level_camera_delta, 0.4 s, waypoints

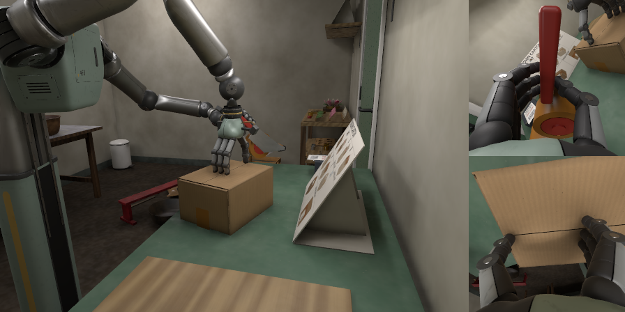R -10 277 934, 0 100 0, -60 -1 -80, 110, tips 0 -64 145, 23 63 147, 0 63 147, -23 63 147. L 43 202 1220, 53 0 -85, -56 76 -34, 16, tips 0 18 144, 23 -16 147, 0 -16 146, -23 -14 147. Base. Camera 427, -1 26 97, 100 3 0

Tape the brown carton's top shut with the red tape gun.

R499506500502500499499t500500501i500496501m500500500r500495501 L433461441493509515485t500475488i500515495m500512495r500513495 B500500500
